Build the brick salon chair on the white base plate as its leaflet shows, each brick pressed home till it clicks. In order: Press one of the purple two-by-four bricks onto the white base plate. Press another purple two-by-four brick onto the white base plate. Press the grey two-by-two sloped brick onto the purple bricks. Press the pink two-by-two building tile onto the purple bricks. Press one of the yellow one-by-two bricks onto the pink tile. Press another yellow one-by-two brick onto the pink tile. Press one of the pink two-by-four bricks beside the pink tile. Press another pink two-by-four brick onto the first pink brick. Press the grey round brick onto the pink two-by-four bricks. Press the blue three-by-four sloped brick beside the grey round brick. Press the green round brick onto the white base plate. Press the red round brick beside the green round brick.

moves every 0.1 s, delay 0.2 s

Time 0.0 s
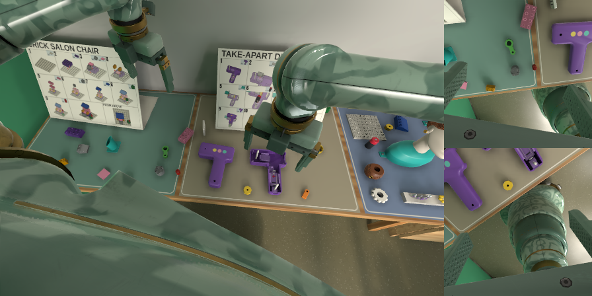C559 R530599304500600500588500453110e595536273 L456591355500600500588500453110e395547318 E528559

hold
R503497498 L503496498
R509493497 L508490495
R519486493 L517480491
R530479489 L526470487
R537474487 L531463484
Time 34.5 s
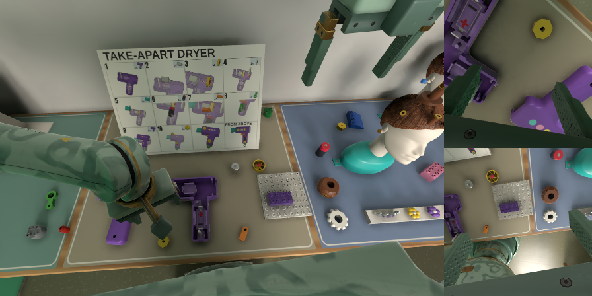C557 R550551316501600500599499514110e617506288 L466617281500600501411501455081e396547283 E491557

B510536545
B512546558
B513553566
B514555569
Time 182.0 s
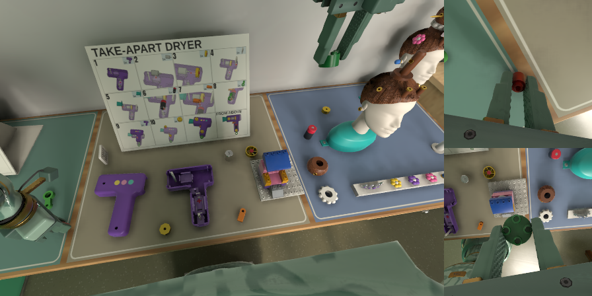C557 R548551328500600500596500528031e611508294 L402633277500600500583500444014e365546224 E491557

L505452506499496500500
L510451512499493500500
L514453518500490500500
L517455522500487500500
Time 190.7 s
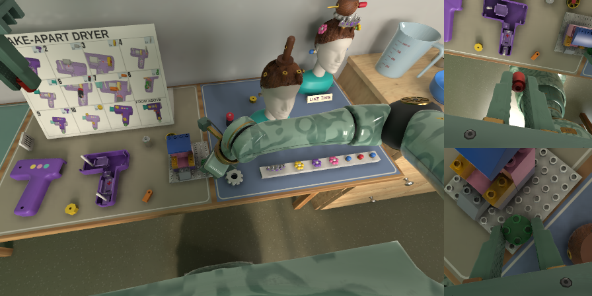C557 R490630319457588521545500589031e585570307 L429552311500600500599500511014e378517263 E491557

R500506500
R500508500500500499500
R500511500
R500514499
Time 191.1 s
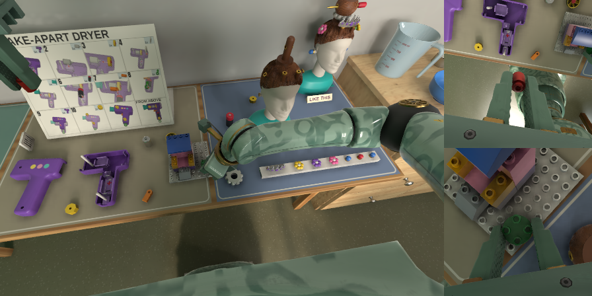C557 R489631320456587522545500590031e585571306 L429552311500600500599500511014e378517263 E491557

hold
R500512500
R500505500
R501500500
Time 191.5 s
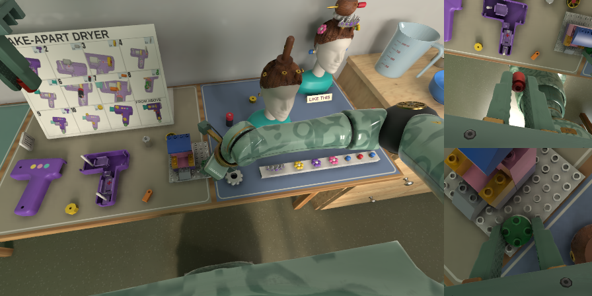C557 R489633320457587522545499590031e585572306 L429552311500600500599500511014e378517263 E491557

R501499500
hold
hold
R500495499
R500492499
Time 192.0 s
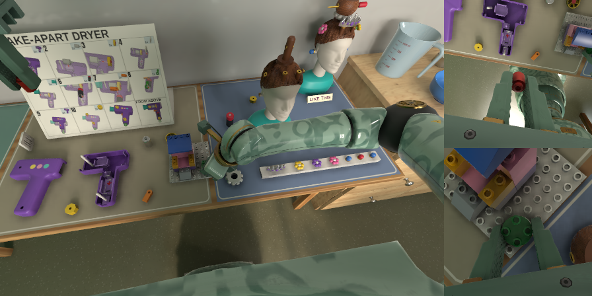C557 R489633319457588521545500590031e584571306 L429552311500600500599500511014e378517263 E491557

R500494500499500497500
R501498500498499494500
R500500500498499495500
R500500499
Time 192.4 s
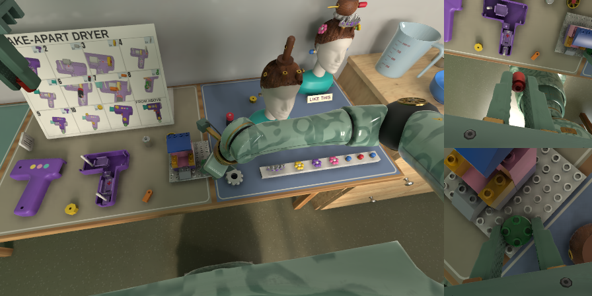C557 R490631319459589521545500589031e584570307 L429552311500600500599500511014e378517263 E491557

R501503499
R501505499
R500506500
R500507500
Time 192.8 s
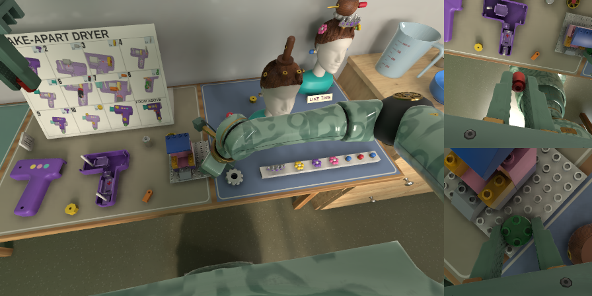C557 R490631319463591519544499590031e582569308 L429552311500600500599500511014e378517263 E491557

R500507499
R500509499
R500510499
R500509499
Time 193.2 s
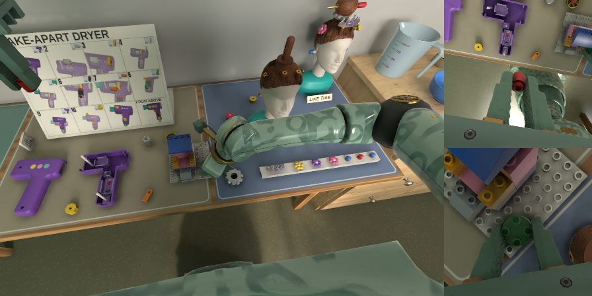C557 R489633320462591519544499590031e582570308 L429552311500600500599500511014e378517263 E491557

R500505499
R500501499
hold
R500500499
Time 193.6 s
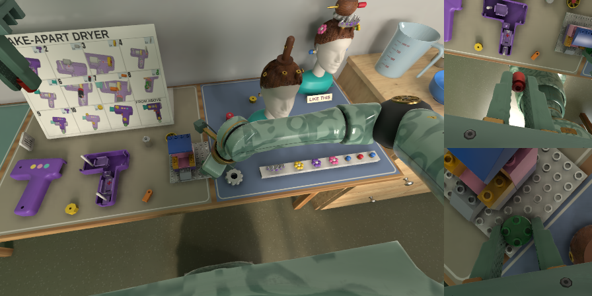C557 R490633320462591519544500590031e582570308 L429552311500600500599500511014e378517263 E491557

hold
hold
R500500500500500500510
R500498500500500500508
R500491500
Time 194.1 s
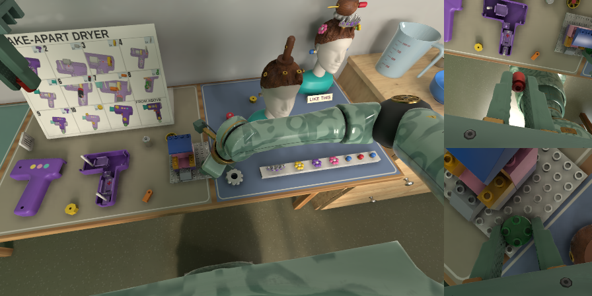C557 R490633319463591519544500590031e582570308 L429552311500600500599500511014e378517263 E491557

R500485500500500499500
R500487500498500494500
R500491500495500489500
R499495500492500486500
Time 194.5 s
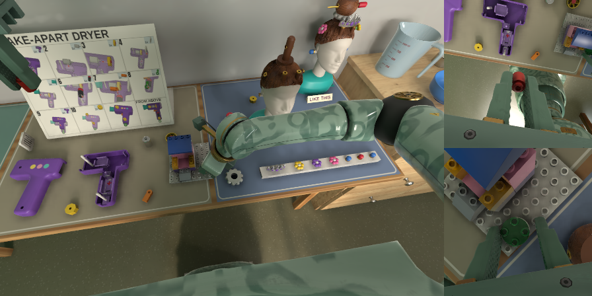C557 R490630319463591518544500590039e582568308 L429552311500600500599500511014e378517263 E491557

R499497499492500484500
R499498499492500484500
R500497500492500485500
R500497500494499488500
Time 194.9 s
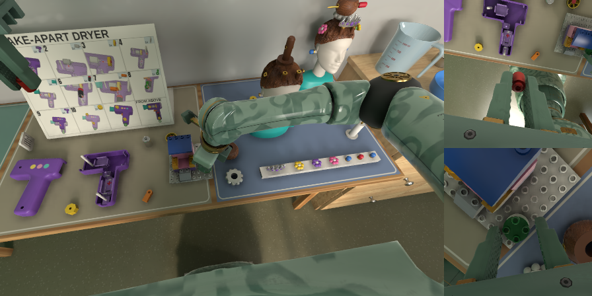C557 R489627319481598509544500590039e571561313 L429552311500600500599500511014e378517263 E491557

R500498499496499492500
R500499499498500496500
hold
hold
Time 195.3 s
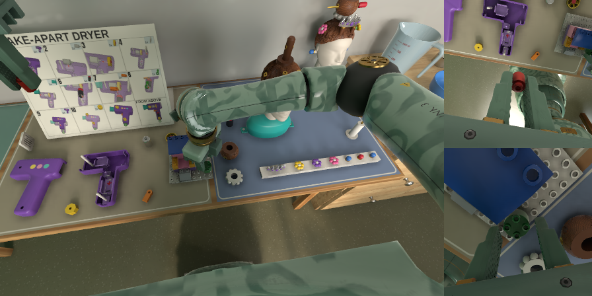C557 R489627319499600500543500590039e561556315 L429552311500600500599500511014e378517263 E491557

R500500499500500500474
hold
hold
hold
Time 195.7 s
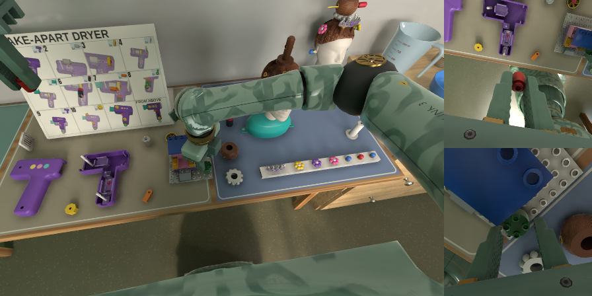C557 R489626319500600500544500590021e560556315 L429552311500600500599500511014e378517263 E491557

hold
R500503500
R501507500
R501509500
R500509500
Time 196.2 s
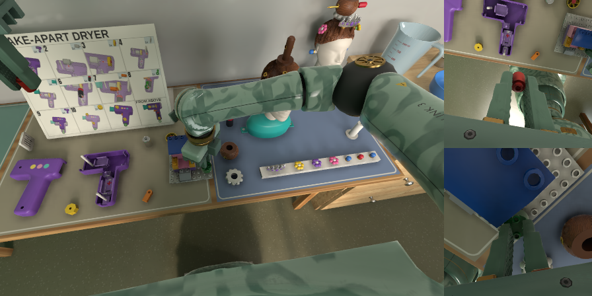C557 R489628319500600500544500590013e560557315 L429552311500600500599500511014e378517263 E491557

R500508499
R500511499
hold
hold
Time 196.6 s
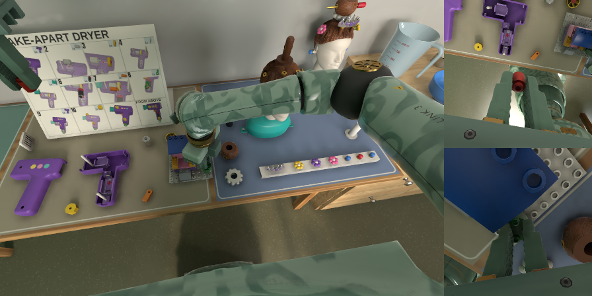C557 R489629320500600500544500590013e560558315 L429552311500600500599500511014e378517263 E491557

R500506499
R500501499
R500494499
R499488499
R500489500
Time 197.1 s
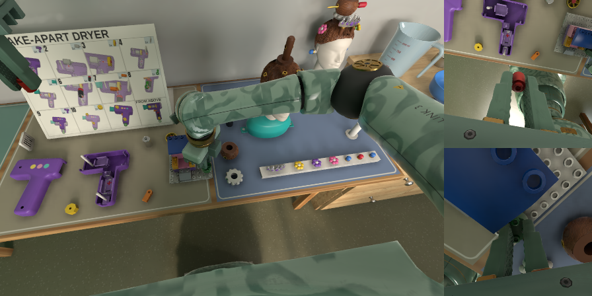C557 R490629319501600500544500590013e560558315 L429552311500600500599500511014e378517263 E491557

hold
hold
R500500499
R500498499
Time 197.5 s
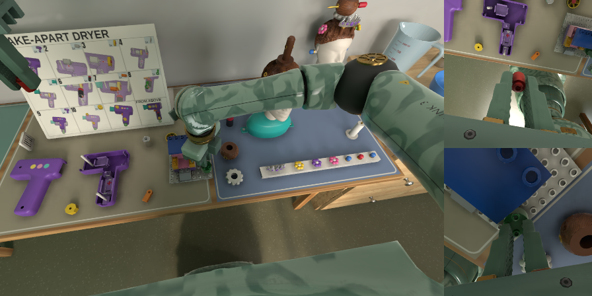C557 R489626319500600500544500590013e560556316 L429552311500600500599500511014e378517263 E491557

R500492499
R500482500
R500468500
R500455500 L501500499
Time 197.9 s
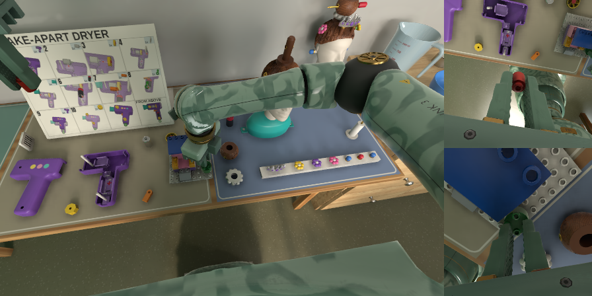C557 R489624319500600500544500590013e561555316 L429552311500600500599500511014e378517263 E491557

R505449501 L506504500
R511449502500500500500 L513510502
R520452504 L524519504
R528455505 L532526505
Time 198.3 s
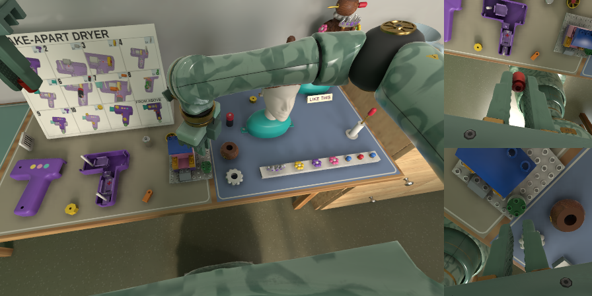C557 R490607319500600500544500590013e562543318 L430552311500600500599500511014e379518263 E491557

R533456506 L538530506500499500500
R534457506 L540532506
R534457506 L541533506e521519527
R534458506 L541533506e524521527
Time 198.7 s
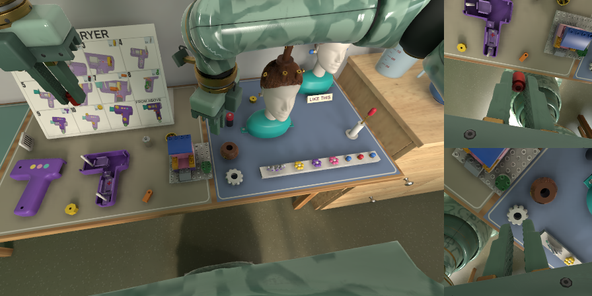C557 R501588321500600500544500590013e574529317 L442563313500600500599500512014e384521272 E491557

R534458506 L541532506e527521526
R534458506 L541532506501499500500
R533458505 L540532506
R531461505 L540533507
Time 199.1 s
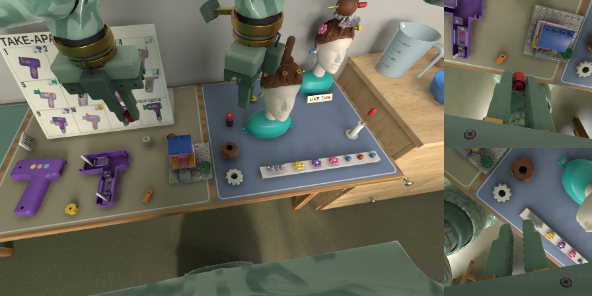C557 R515570324499600500544500590013e587518311 L459577316500600500599500512014e395529284 E491557

R524470504 L540533507
R516481503 L539533507500499499500e533525515
R508491501500500499500 L537532506e534527512
R502497500 L533531506
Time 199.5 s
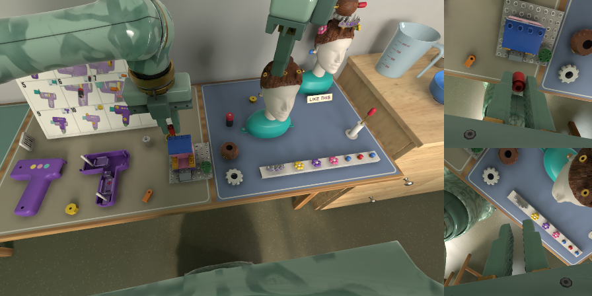C557 R527554326499600500544500590013e596510305 L477591318499600500599501513014e409537293 E491557

L521526504
L510519501
L502510500
hold
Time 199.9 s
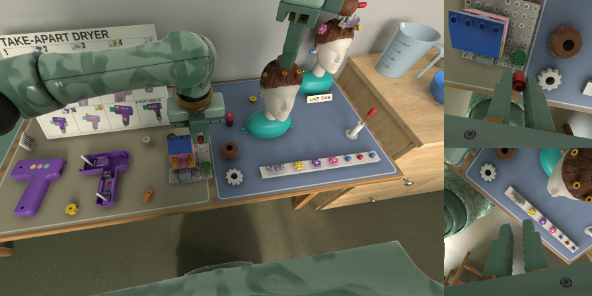C557 R529552326500600500544500590013e597509304 L490604321500600499599500514014e421547297 E491557

hold
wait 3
L501499500
hold
hold
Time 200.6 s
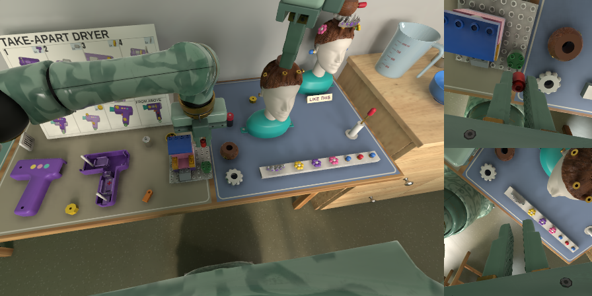C557 R529552326500600500544500590013e597509304 L491607321500600500599500514014e422549296 E491557

hold
L503504496
L506510494
L505520495
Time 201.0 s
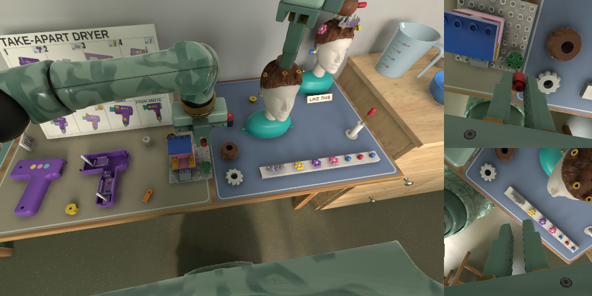C557 R529552326500600500544500590013e597509304 L491607321500600500599500514014e422549297 E491557

L503527497
L501532498
L500532499
L500525499
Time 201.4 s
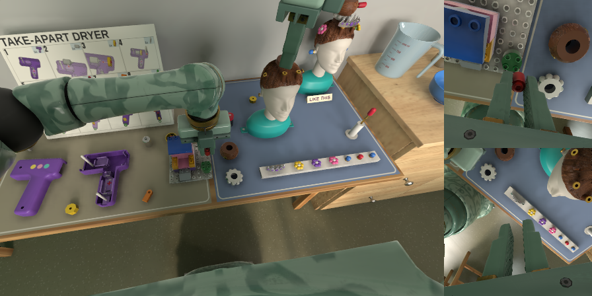C557 R529552326500600500544500590013e597509304 L493616319500600499599500514014e424554296 E491557

L500517499
L500508499
hold
L500500500
